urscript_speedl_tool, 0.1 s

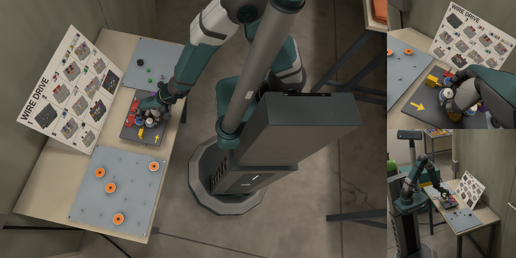R -131 872 408, -3 97 -25, -94 6 33, 33, tips 15 23 124, 24 71 125, 6 72 125. Base. Camera 1827, 4 92 39, 100 -5 0

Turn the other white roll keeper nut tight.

speedl(in_tool([0.006, -0.001, 0.000, 0.01, -0.34, -0.55]), a=5)
rq_move(160)
set_thumb([0.000, 0.000, 0.000])
set_index([0.000, 0.000, 0.000])
set_middle([0.000, 0.000, 0.000])
set_base([0.000, 0.000, 0.00])
